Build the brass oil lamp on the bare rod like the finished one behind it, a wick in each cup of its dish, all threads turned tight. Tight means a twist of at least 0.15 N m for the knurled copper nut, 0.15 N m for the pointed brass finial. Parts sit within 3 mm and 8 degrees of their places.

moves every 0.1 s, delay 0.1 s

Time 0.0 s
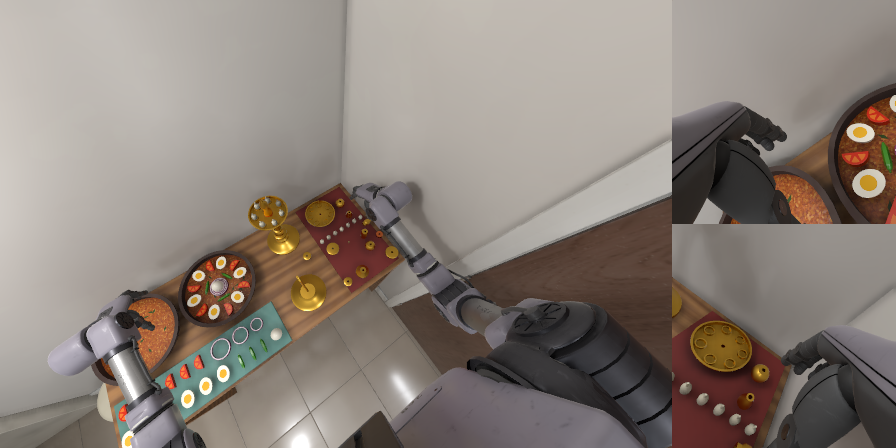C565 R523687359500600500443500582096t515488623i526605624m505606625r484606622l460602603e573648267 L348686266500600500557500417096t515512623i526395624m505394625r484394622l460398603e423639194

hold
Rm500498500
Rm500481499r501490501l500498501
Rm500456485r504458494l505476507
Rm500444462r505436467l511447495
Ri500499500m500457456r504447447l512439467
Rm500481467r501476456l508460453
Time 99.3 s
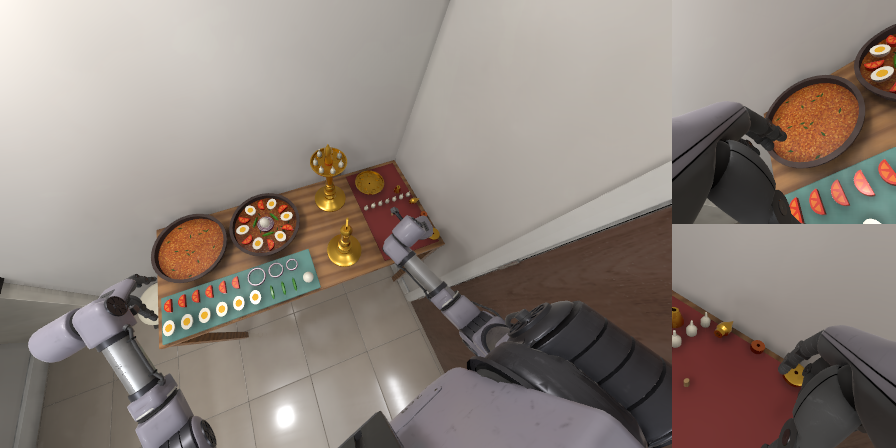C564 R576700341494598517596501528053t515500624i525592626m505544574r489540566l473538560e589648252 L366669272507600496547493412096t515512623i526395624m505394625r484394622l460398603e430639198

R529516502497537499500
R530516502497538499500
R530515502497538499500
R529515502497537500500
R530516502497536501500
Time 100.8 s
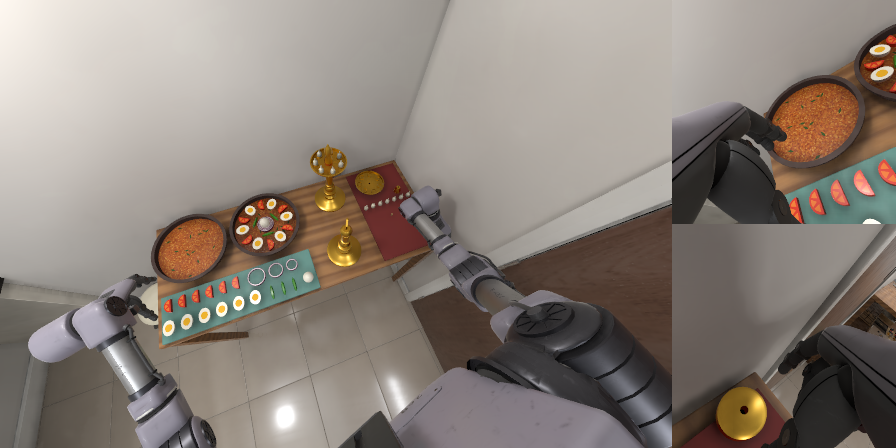C564 R603716344508599507568500427051t515502624i525592626m505544574r489540566l473538560e586640283 L366669272507600496547493412096t515512623i526395624m505394625r484394622l460398603e430639198

R508519510t500505500i500496500
R505519506t500504500i500496500
R502515502t500504500
R500509500t500513500i499487500m500500498r500500498l500500498
R500504500t500501500i500499500m500499500r500499500l500499500
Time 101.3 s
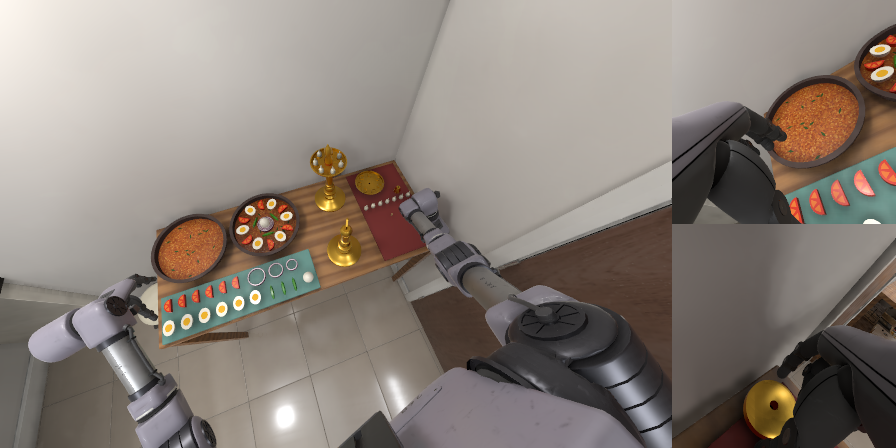C564 R606724347508599507568500427039t515509624i524584626m505544574r489540566l473538559e577638291 L366669272506600496547493412096t515512623i526395624m505394625r484394622l460398603e430639198

Rt500506500i499494500m500500499r500500499l500500499
Rt500495500i500506500m500500501r500500501l500500501
Rt500494500
Rt500493500
Rt500500499i500497500
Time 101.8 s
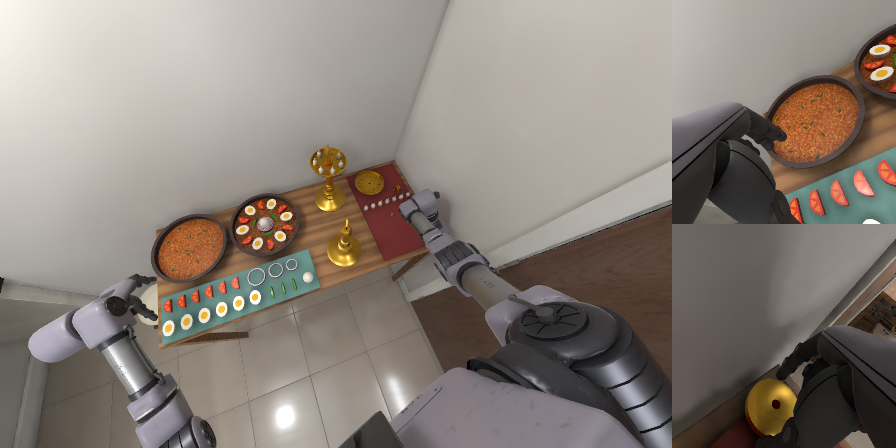C564 R606724347508599507568500427040t515509625i524585626m505543574r489540566l473538560e577638291 L366669272507600496547493412096t515512623i526395624m505394625r484394622l460398603e430639198

Rt500504500i500497500
Ri500497500
Rt500505500i500496499
Rt500504500i500496499
Ri499495500
Rt500503500i499495500
Rt500504500i500501500
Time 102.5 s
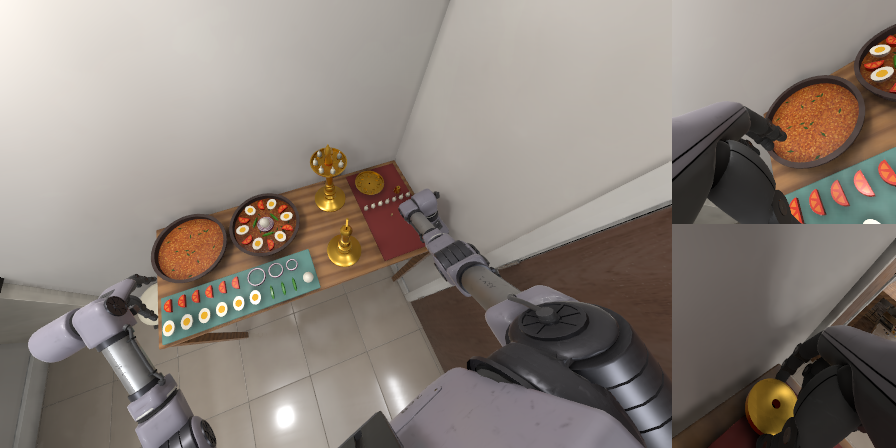C564 R606724347508599507568500427034t515512624i523578626m505543574r489540566l473538560e577638291 L366669272507600496547493412096t515512623i526395624m505394625r484394622l460398603e430639198

R500501500t501500500i500499500
Rt501511499i499489498m500500499r500500499l500500499
Rt501521497i498478495m500500497r500500497l500500497
Rt502528495i498473493
Rm500500497r500500497
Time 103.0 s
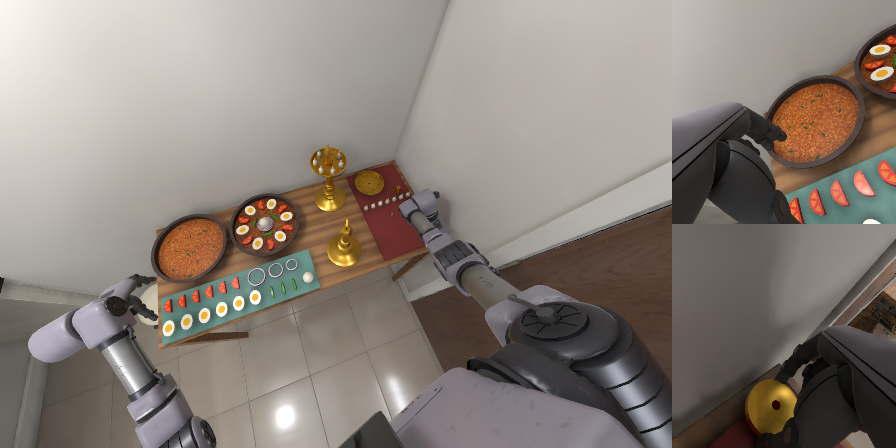C564 R606724347507599507568500427031t514513624i523575625m505544572r489540564l473538557e577637291 L366669272507600496547493412096t515512623i526395624m505394625r484394622l460398603e430639198

Rt504530494i498474493m500500497r500500497l500500498
R500502499t504529494m500500497l500500498
Rm500500497r500500497l500500498
R500501498m500500497r500501497l500500498
hold
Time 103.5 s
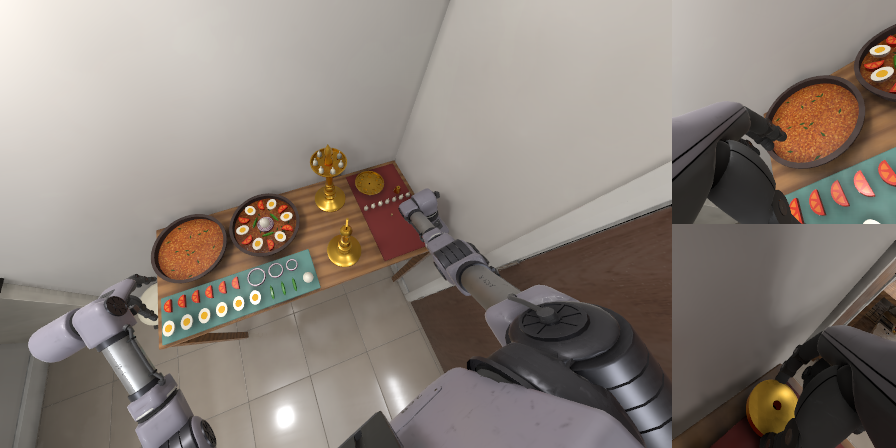C565 R606725344507599507568500427030t513514624i523575625m505544568r489540560l473538555e577638288 L366670270507600496547493412096t515512623i526395624m505394625r484394622l460398603e429640196

Rm500500497r500501497l500501498
hold
hold
Rt506528494m500501498r500501499l500501498
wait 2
R500499500
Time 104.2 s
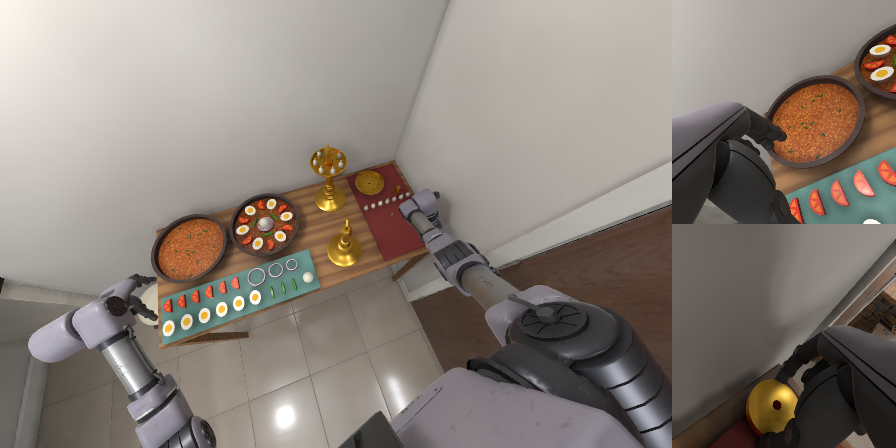C564 R606724347507599507568500427031t513514624i523575625m505545563r488542556l472539551e577637291 L366669272507600496547493412096t515512623i526395624m505394625r484394622l460398603e430639198

R500497500
R500488500500499500500
R498478500500497500500
R488473499500488500500
R473469498500478500500
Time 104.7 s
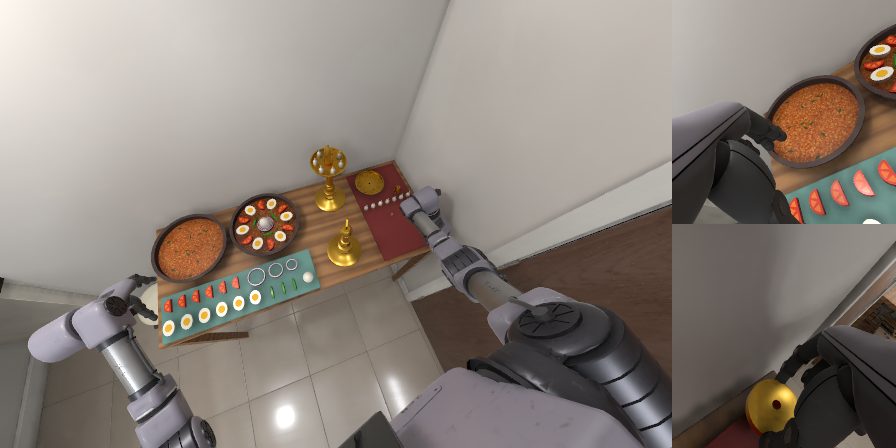C564 R605718347507599507571500430031t514514624i523576625m505545563r488542556l472539551e582639287 L366669272507600496547493412096t515512623i526395624m505394625r484394622l460398603e430639198

R459463495500469500500
R453461495500464500500
R451460497500461500500
R454463498500462500500
R456465498500461500500
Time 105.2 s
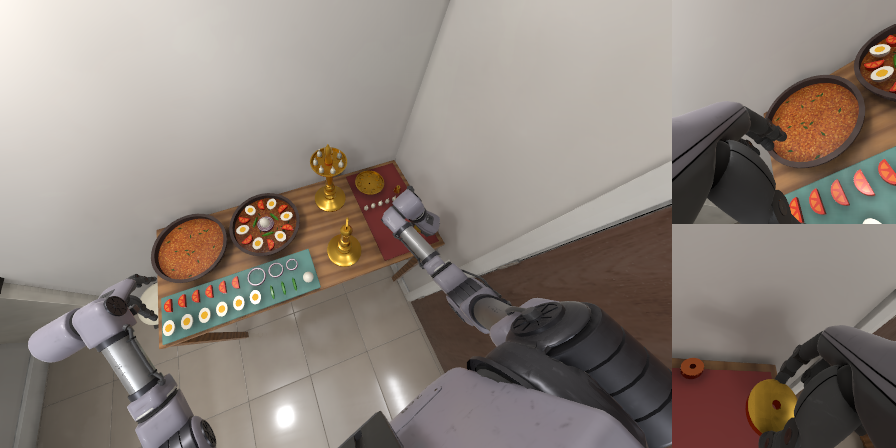C564 R582698345502599510599500486031t514514624i523576625m505545563r488542556l472539551e585646269 L366669272507600496547493412096t515512623i526395624m505394625r484394622l460398603e430639198

R459468498500462500500
R460469498500462500500
R462471499500462500500
R464473499500461501500
R464473499500460501500
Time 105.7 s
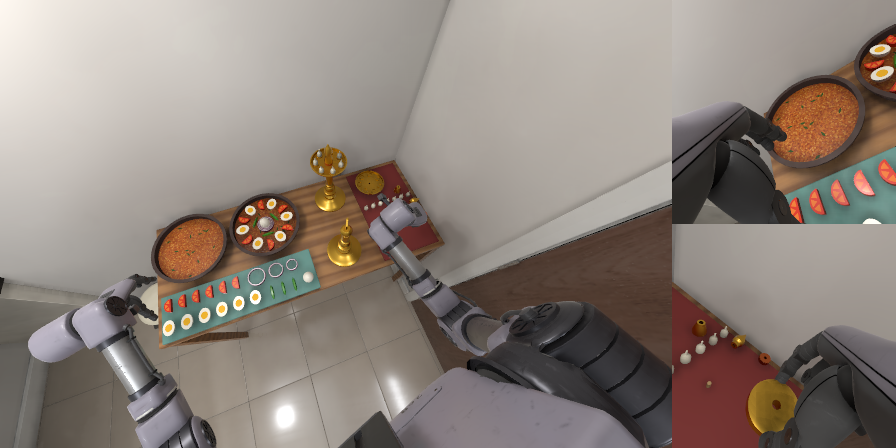C564 R560681343495599509583500555031t514514624i523576625m505545563r488542556l472539551e579650255 L366669272507600496547493412096t515512623i526395624m505394625r484394622l460398603e430639198

R466475498500462500500
R466475498500461500500
R467476499500461501500
R469476499500461501500
R469477499500461501500
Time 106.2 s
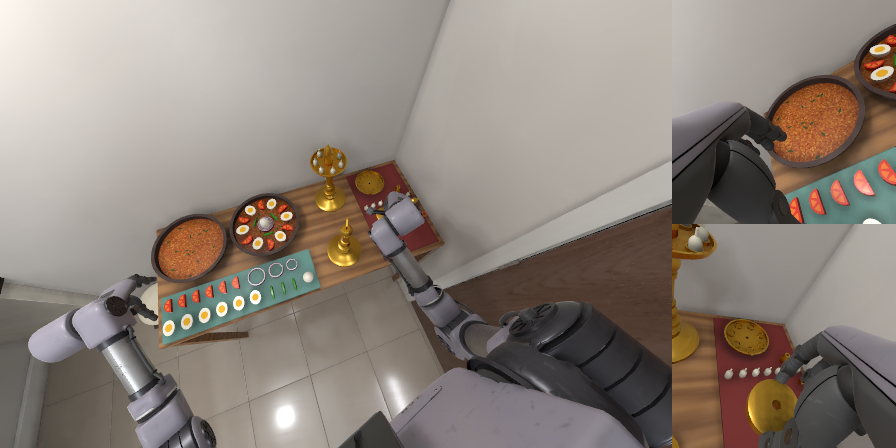C564 R540666342490600502519500598031t514514624i523576625m505545563r488542556l472539551e577651252 L366669272507600496547493412096t515512623i526395624m505394625r484394622l460398603e430639198

R468477498500460501500
R469477498500461501500
R469477498499461501500
R470478498499463500500
R471478497499464501500
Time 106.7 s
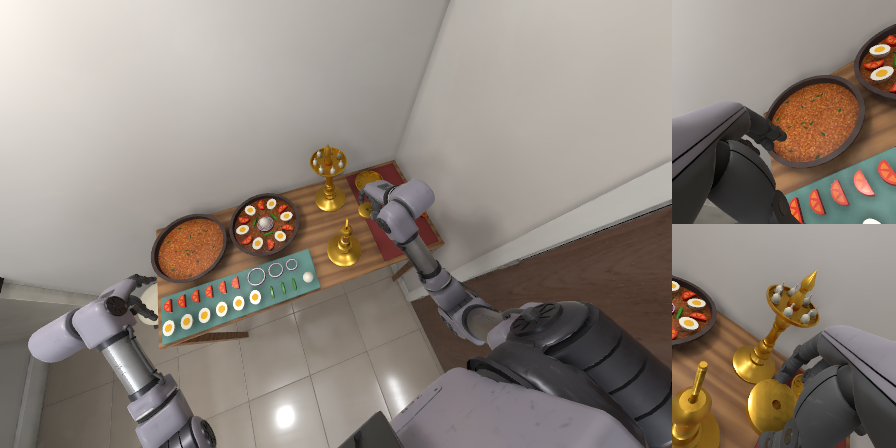C564 R523654340492600496449499586031t514514624i523576625m505545563r488542556l472539551e580648265 L366669272507600496547493412096t515512623i526395624m505394625r484394622l460398603e430639198

R476482498499472501500t506528494i498473492r500501500l500501500
R484488499499482500500
R491494499499491500500
hold
hold
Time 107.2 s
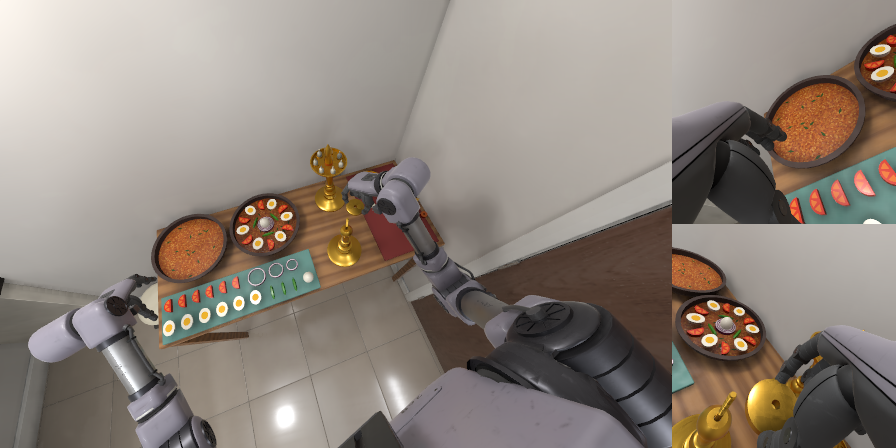C564 R515648339493600493425500567031t515514624i523576625m505545563r488543556l472540551e577646274 L366669272506600496547493412096t515512623i526395624m505394625r484394622l460398603e430639198

R500500500500500501500
hold
R500499500
R499499499
R493499491
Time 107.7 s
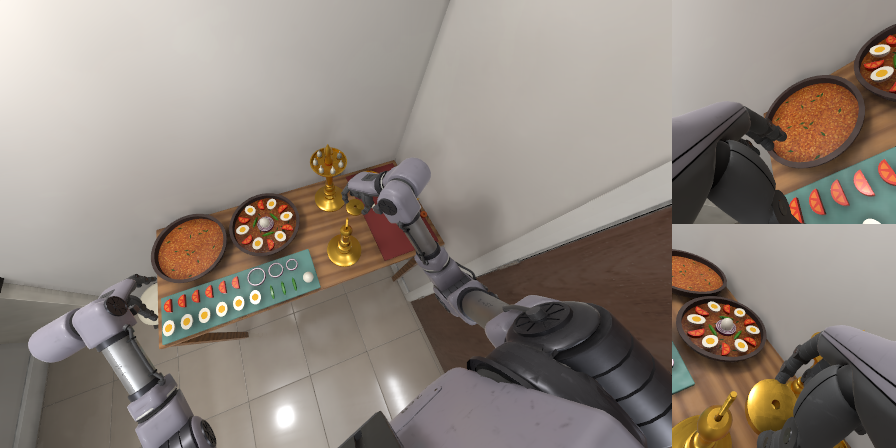C564 R515648339493599493425499567031t515514624i523576625m505545563r488543556l472540551e578646274 L366669272507600496547493412096t515512623i526395624m505394625r484394622l460398603e430639198

R488499483
R486499481
R489499484
R494500491
R498502498
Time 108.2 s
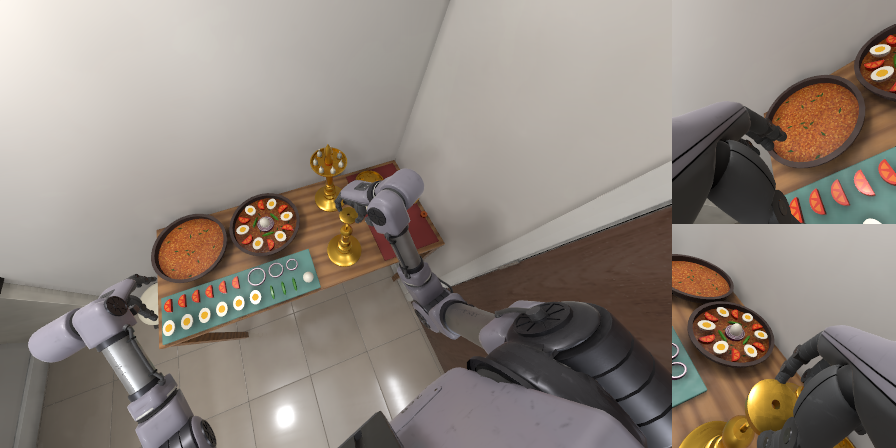C564 R510648331492599493425499567031t515514624i523576625m505545563r488543556l472540551e564650265 L366669272506600496547493412096t515512623i526395624m505394625r484394622l460398603e430639198

R500504501
R500506500t503529494
R500505500
hold
hold
